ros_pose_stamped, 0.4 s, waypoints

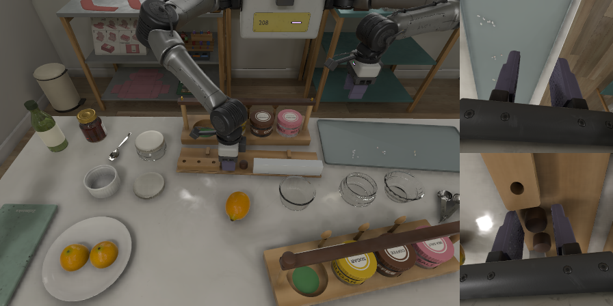R 601 -190 29, 0 0 -100, -100 5 0, 36. L 443 183 177, 0 0 -100, -100 1 0, 38. Base. Camera 1133 -179 646, -68 -1 -74, -1 100 -1
right_pose: {position: {x: 0.6013, y: -0.1902, z: 0.0293}, orientation: {x: 0.690, y: -0.724, z: 0.001, w: 0.000}}
right_gripper: {position: 0.0361}
left_pose: {position: {x: 0.4434, y: 0.1833, z: 0.1774}, orientation: {x: 0.705, y: -0.709, z: 0.000, w: 0.000}}
left_gripper: {position: 0.0384}
base: {forward: 0.0000, left: 0.0000, turn_left: 0.000}

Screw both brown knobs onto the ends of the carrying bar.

right_pose: {position: {x: 0.6012, y: -0.1899, z: 0.0251}, orientation: {x: 0.690, y: -0.724, z: 0.001, w: 0.000}}
right_gripper: {position: 0.0001}
left_pose: {position: {x: 0.4437, y: 0.1834, z: 0.1774}, orientation: {x: 0.705, y: -0.709, z: 0.000, w: 0.000}}
base: {forward: -0.0001, left: 0.0001, turn_left: 0.000}
